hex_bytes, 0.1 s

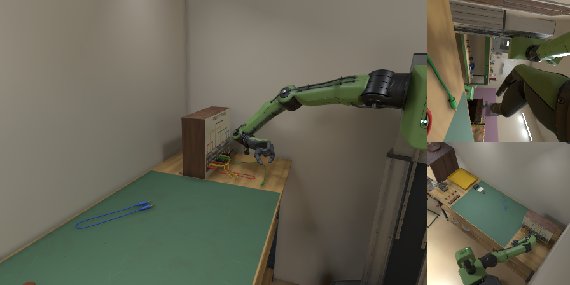R 217 376 1001, -9 40 -91, 91 -33 -23, 9, tips 15 29 124, 15 64 125, 6 43 74, -10 40 66. Base. Camera 478, 0 28 96, 100 -1 0

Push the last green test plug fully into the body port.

8427E082885081B7F9E6B800800800800800800800800800800800800800800800
